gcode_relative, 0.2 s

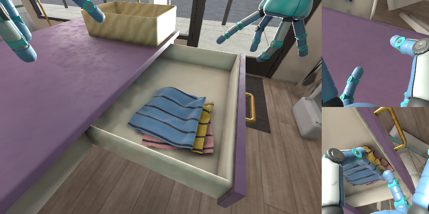R 455 -291 876, 1 9 -100, -95 30 2, 40, tips 0 -27 123, 96 0 109, 0 27 123, -96 0 108. L 356 129 959, 1 1 -100, -88 -48 -1, 60, tips 0 37 123, 96 0 108, 0 -37 123, -92 0 112. Base. Head -8 45. Camera 157 -12 1020, 70 -10 -71, -14 -99 0

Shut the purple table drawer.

T1 G91 G1 X-7.2 Y-11.5 Z0.8 A1.8 B-0.2 C-8.1 S39.7
T2 G91 G1 X6.2 Y25.5 Z7.7 A-0.1 B0.0 C-1.8 S60.0
T2 M100 (ring) 1.0 0.0 0.8
